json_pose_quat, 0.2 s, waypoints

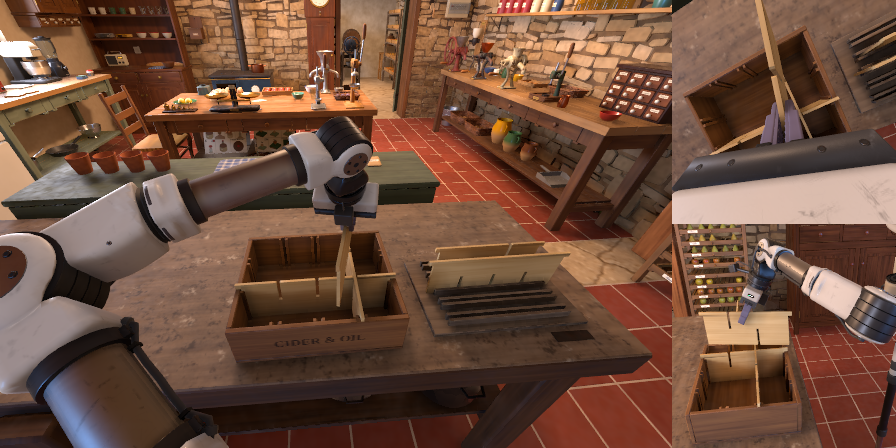R 720 -98 1067, 42 -12 -90, -27 -96 0, 5. Base. Camera 257 -12 1410, 80 -11 -59, -13 -99 0
{"arm": {"position": [0.720, -0.098, 1.067], "rotation": [0.032, 0.965, -0.133, 0.222], "gripper": 0.005}, "base": [0.000, 0.000, 0.000]}

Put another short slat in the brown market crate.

{"arm": {"position": [0.731, -0.055, 1.058], "rotation": [0.016, 0.973, -0.062, 0.221], "gripper": 0.000}}
